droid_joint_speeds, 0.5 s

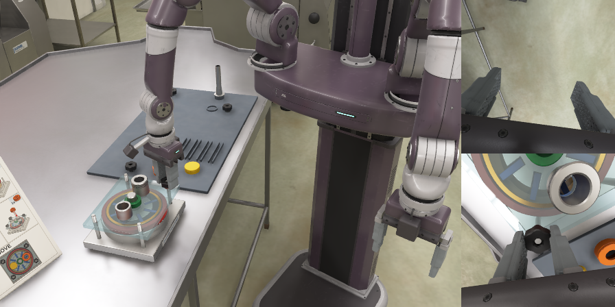R joints 17 35 40 93 1 12 163, 392 -291 909, 0 0 -100, -1 -100 0, 32. L joints 21 26 27 108 0 19 -21, 377 312 993, 0 0 -100, 0 100 0, 94. Torso joints 828. Base. Camera 1026 430 1630, -64 -52 -56, -61 79 -3

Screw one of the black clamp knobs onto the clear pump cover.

[0.00, 0.00, 0.00, 0.00, 0.00, 0.00, 0.01, 0.54, 0.00, 0.00, 0.00, 0.00, 0.00, 0.00, 0.00, 0.00, 0.000, 0.000, 0.000, 0.000]
